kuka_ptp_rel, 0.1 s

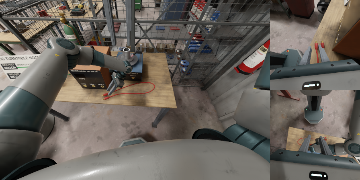R joints 136 18 -104 99 -37 87 -98, 444 -17 549, -16 4 -99, 15 99 1, 40. L joints 90 1 -128 78 99 -94 0, 564 131 92, -18 63 -76, 96 27 -1, 32. Torso joints 813. Base. Head -9 55. Camera 129 -12 707, 56 -9 -82, -16 -99 0

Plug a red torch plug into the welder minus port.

R: PTP_REL {A1 -0.15, A2 -0.01, A3 0.03, A4 0.00, A5 -0.14, A6 -0.03, A7 0.04}
L: PTP_REL {A1 -0.22, A2 -0.03, A3 0.02, A4 -0.19, A5 -0.15, A6 0.01, A7 -0.02}
